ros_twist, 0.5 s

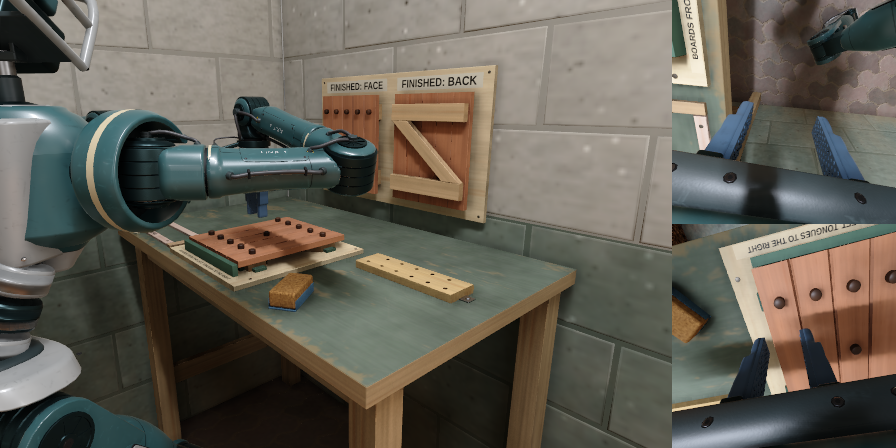R 362 -230 141, 0 1 -100, 50 87 1, 32. L 303 104 115, 1 0 -100, -80 61 0, 61. Base. Camera -481 -709 361, 91 32 -26, 33 -94 -1

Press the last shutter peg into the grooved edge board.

right_twist: {linear: {x: 0.032, y: -0.013, z: 0.010}, angular: {x: 0.00, y: 0.00, z: 0.00}}
right_gripper: {position: 0.032}
left_twist: {linear: {x: 0.000, y: 0.000, z: 0.000}, angular: {x: 0.00, y: 0.00, z: 0.00}}
left_gripper: {position: 0.061}
cmd_vel: {linear: {x: 0.000, y: 0.000}, angular: {z: 0.000}}
